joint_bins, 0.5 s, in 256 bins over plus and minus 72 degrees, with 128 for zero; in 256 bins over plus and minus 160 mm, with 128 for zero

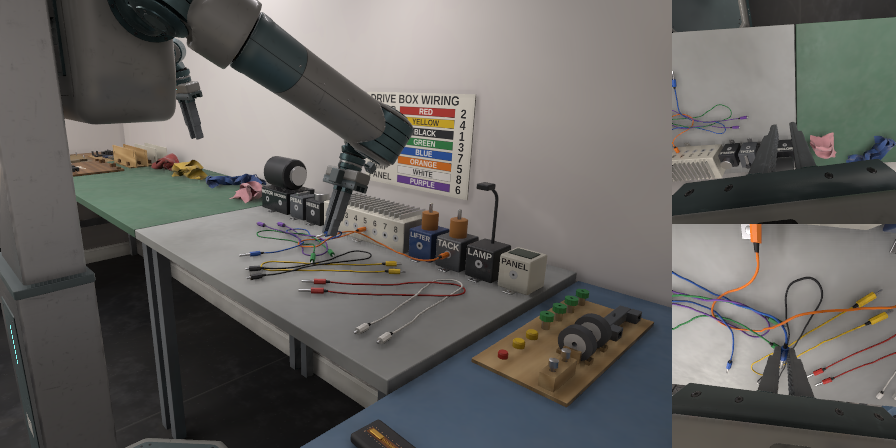R joints 56 18 -75 79 -103 97 61, 532 -70 83, -37 3 -93, -6 -100 -1, 13. L joints 103 90 -111 127 -104 73 -136, 453 495 291, 23 1 -97, -8 100 0, 22. Torso joints 875. Base. Camera -279 -995 460, 64 71 -28, 74 -67 0

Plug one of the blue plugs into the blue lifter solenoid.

141 126 104 135 113 131 47 13 128 128 128 128 128 128 128 43 128 128 128 128
